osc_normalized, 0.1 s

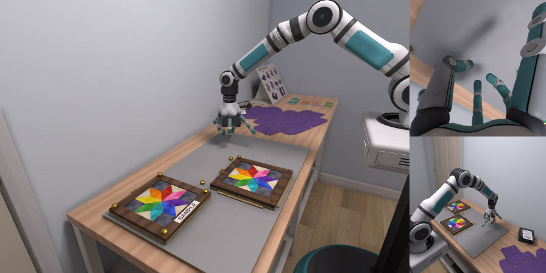R 684 -44 85, 0 1 -100, 22 98 0, 37, tips 0 -26 147, 112 -37 130, 15 22 146, -16 21 147, -113 -37 129. Base. Camera 296 937 520, 43 -81 -40, -89 -46 -3

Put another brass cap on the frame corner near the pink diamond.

[0.088, -0.145, -0.001, -0.004, 0.006, -0.031, 0.53, 0.000, 0.000, 0.000, 0.000, 0.000, 0.000, 0.000, 0.000, 0.000, 0.000, 0.000, 0.000, 0.000, 0.000, 0.000, 0.000, 0.000, 0.000]
